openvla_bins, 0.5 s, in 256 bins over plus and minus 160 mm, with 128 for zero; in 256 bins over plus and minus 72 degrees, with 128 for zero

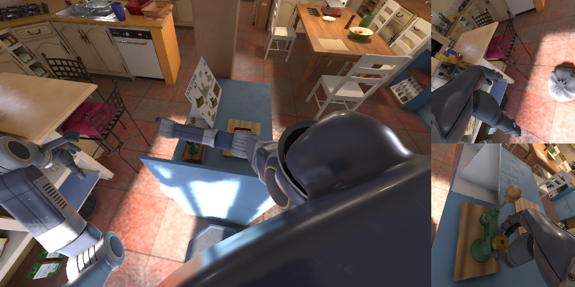R -133 -25 828, -1 56 83, 57 -68 46, 29, tips 15 24 124, 24 67 125, 6 68 125, -10 43 56, -22 42 51. L -452 62 506, 0 56 83, 58 67 -46, 96, tips 15 12 123, 21 -106 124, 4 -106 125, -13 -107 122, -28 -104 102. Base. Head -36 56. Camera 1663, 0 -56 -83

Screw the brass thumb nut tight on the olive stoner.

127 129 127 128 137 142 38 128 123 130 128 130 129 128 131 129 128 128 128 128 128 128 128 128 128 128 128 128 255 128 128 128 128 128 128 128 128 128 128 128 128 128 128 128 128 128 128 128 128
